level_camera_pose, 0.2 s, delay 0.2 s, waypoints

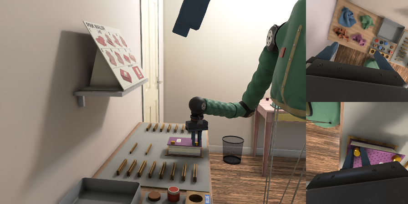R 226 489 1251, 0 100 0, -97 0 -24, 21. L 37 -31 286, -36 93 1, 5 0 100, 110. Base. Camera 573, 0 21 98, 100 1 0
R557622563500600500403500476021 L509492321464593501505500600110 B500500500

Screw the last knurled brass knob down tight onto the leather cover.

R557622563500600500403500475033 L509492322465594502505500600110
